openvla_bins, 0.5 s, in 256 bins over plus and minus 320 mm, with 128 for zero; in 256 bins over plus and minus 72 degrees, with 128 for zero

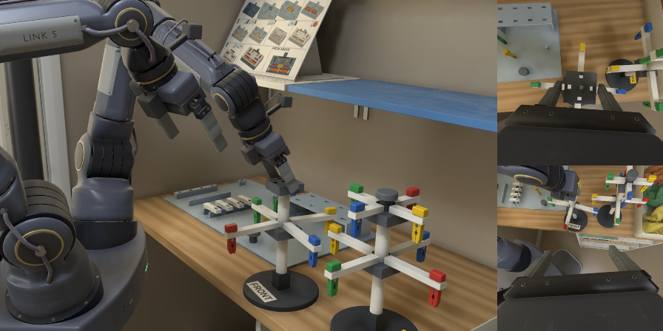R -89 -48 860, 37 70 62, 72 21 -66, 110. L 72 32 1111, 44 78 45, 44 25 -86, 70. Base. Camera 597, 2 -96 -28

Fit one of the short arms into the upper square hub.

128 128 128 128 128 128 255 116 112 136 128 124 127 161 128 128 128
